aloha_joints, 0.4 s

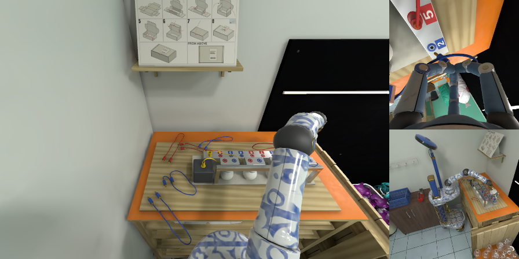R joints 20 53 -31 64 30 40 -7, 625 -429 1001, 34 -34 -88, 62 -62 48, 0, tips 0 -5 134, 6 4 135, -7 4 135. Torso joints 572. Base. Head 0 40. Camera 25 151 1606, 76 0 -64, 0 -100 0
[0.347, 0.931, -0.540, 1.123, 0.520, 0.705, -0.117, 0.00, 0.000, -0.005, 0.134, 0.006, 0.004, 0.135, -0.007, 0.004, 0.135, 0.572, 0.000, 0.000, 0.000, 0.002, 0.701]

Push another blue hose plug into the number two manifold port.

[0.344, 0.935, -0.535, 1.137, 0.522, 0.686, -0.119, 0.00, 0.000, 0.004, 0.127, -0.007, -0.004, 0.125, 0.006, -0.004, 0.125, 0.572, 0.000, 0.000, 0.000, 0.002, 0.701]
